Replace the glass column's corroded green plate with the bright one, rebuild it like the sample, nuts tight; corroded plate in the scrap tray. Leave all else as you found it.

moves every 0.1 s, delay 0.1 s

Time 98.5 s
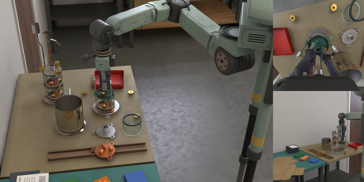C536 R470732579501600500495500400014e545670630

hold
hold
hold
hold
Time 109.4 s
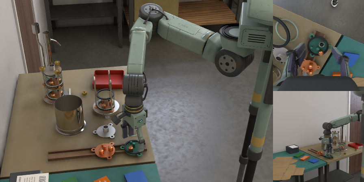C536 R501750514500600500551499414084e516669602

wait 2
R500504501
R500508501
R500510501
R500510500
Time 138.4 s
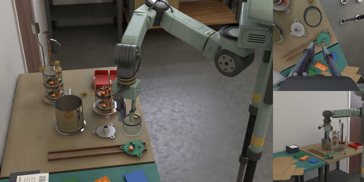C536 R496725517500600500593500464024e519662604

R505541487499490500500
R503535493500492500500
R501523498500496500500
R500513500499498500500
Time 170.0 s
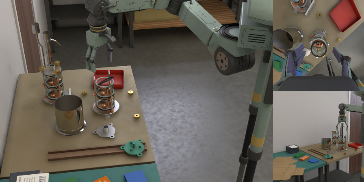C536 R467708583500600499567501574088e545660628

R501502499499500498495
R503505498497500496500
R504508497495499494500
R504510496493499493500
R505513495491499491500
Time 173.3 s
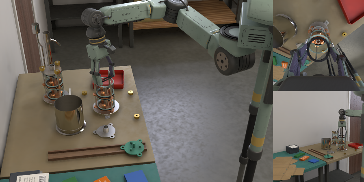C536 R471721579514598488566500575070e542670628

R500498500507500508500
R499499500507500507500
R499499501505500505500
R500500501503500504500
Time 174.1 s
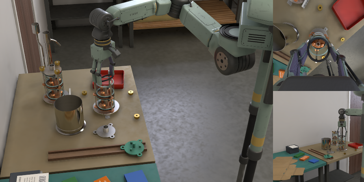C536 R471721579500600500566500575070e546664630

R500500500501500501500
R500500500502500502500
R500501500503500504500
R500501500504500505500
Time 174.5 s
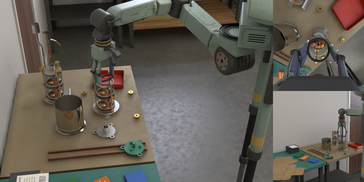C536 R471721579498600502566500575070e546664630

R500501500506501506500
R500502500506501507500
R500503500506500506500
R500503500504500504500
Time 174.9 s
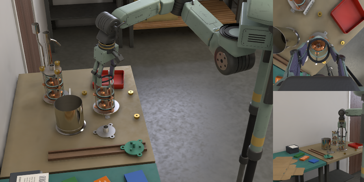C536 R471722579489599510567500574070e548662630

R500503499500500501500
R500503500497500497500
R499503501495500494500
R499504501494500493500
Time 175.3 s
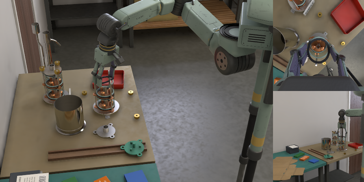C536 R471723579491599508567500575070e547663630

R499503501494500494500
R500502500495500495500
R500501500496500496500
R500501500497500497500
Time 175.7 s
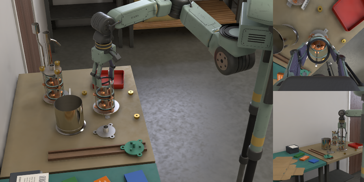C536 R470724580498600501567500574070e546665630

hold
R500501500
hold
hold
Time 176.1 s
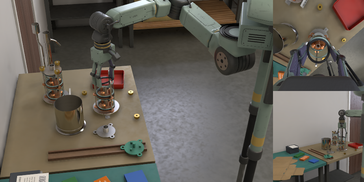C536 R470724580500600500567500574070e546666630

R500501500500500500511
hold
hold
hold
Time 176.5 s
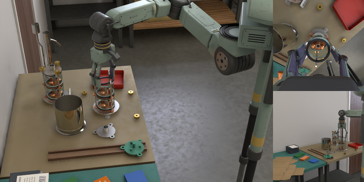C536 R470724580500600500567500574081e546666630

hold
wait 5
R500499500498500499500
R500499500496500498500
R500499500494500498500
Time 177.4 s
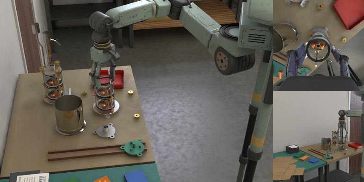C536 R470724580502600497567501574081e546667630

R500499500493500497500
R501498499492500497500
R501498499492500497500
R501499500494500497500
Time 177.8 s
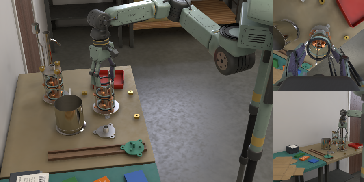C536 R471723579506599486567507574081e546670631

R500500500496500498500
R500500500
hold
hold
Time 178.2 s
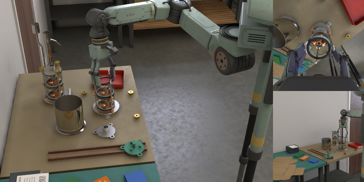C536 R471723579508598482567508574081e546672631

hold
R500500500500500500490
hold
hold
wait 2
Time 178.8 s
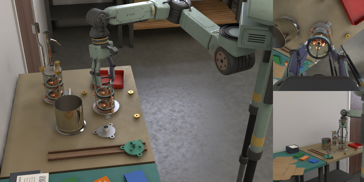C536 R471723580508598482567508574072e546672632

hold
hold
hold
hold
hold
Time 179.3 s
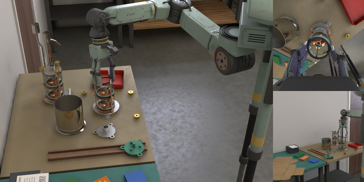C536 R471723580508598482567508574072e546672631

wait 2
R499500499
R499500499502500501500
R499499499504500502500
R500498498505500503500
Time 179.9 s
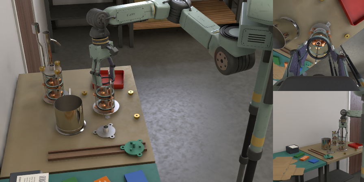C536 R471723579507599484567507574071e546671631

R501499499506500503500
R500499500507500503500
R499499500507500503500
R499500500506500502500
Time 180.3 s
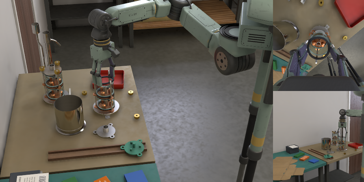C536 R471722579503600494567503574071e546668631

R500501501504500502500
R500500501503500501500
hold
hold
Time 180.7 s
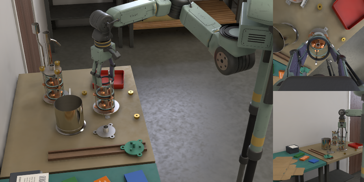C536 R471723579500600500567500574071e546665630

hold
hold
R500499500
R500498500
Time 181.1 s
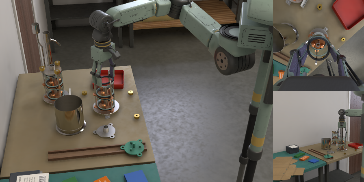C536 R471723579501600500567500574071e546665630

R499498501
R499499501500501500500
R498499501
R499501501
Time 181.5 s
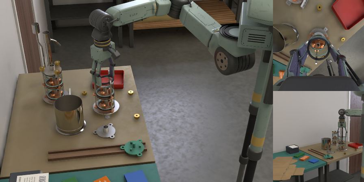C536 R470722580501600500567500574071e546665630

R500503500
R500504500
R500504500
R500503500
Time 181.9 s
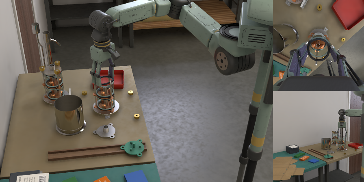C536 R470723580501600500567500574071e545665630

R500502500
R500502500
R500502500
hold
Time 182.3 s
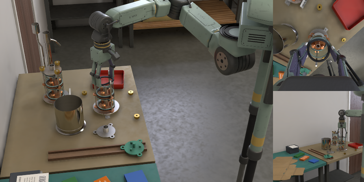C536 R470724580501600500568500574071e545666630

hold
hold
R500499500
R500498500
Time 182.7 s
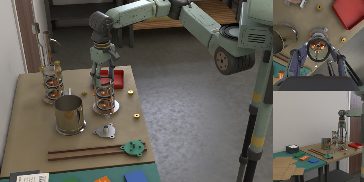C536 R470724580501600500567500574071e545666630

R500497500
R500496500
R500495500
R500495500
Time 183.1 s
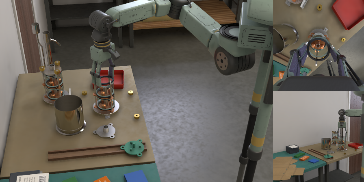C536 R470723580501600500567500574071e545665630

R500495500
R500496500
R500497500
hold
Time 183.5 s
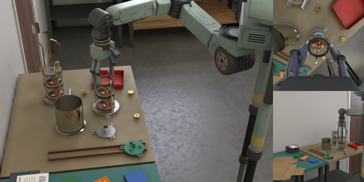C536 R470721580501600500567500574071e546664629

R499499500
hold
R500500500
hold
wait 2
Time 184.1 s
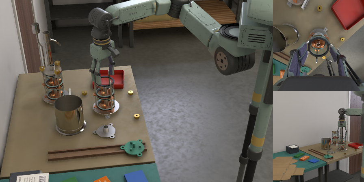C536 R470720580501600500567500574071e545664629

R500500500500500500512
hold
hold
hold
hold
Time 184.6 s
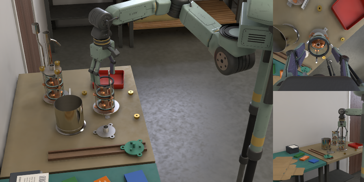C536 R470720580501600500567500574083e545664629

hold
R500502500
R500507500
R500512500
R500514500
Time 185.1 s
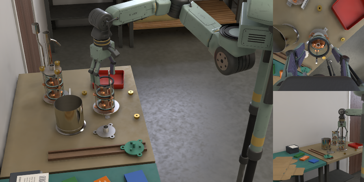C536 R470722580501600500567500574083e545665630

R500514500
R501513499
R501509499
hold
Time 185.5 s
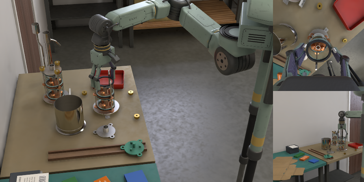C536 R470728580501600500568500574083e545667630

hold
R500500500500500500486
hold
hold
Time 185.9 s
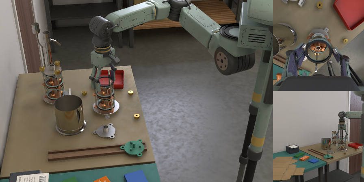C536 R470729580501600500567500574082e545668630

hold
R499500500
hold
R499500500500500500493
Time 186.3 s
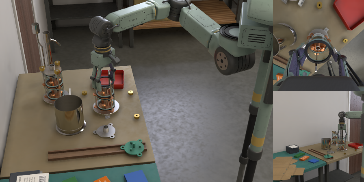C536 R470729580501600500568500574074e545668630

R499500500500500500504
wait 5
R499499500
R500499499
hold
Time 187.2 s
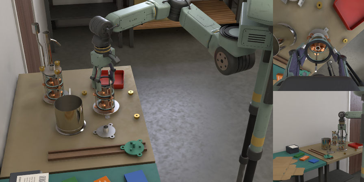C536 R470729580501600500568500574074e545668630

R500499499
R500499499
R501500499
hold
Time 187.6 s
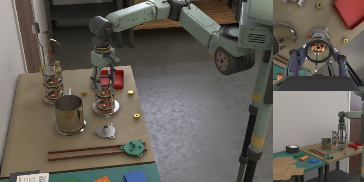C536 R471728579501600500568500574074e545668630

R500500500
hold
R500500500
hold
R500500500500500500510
hold
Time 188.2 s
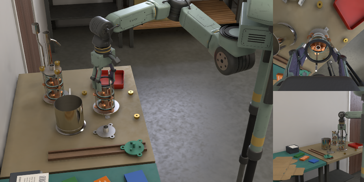C536 R471729579501600500568500574074e545668630

hold
hold
R500499500
R500495500
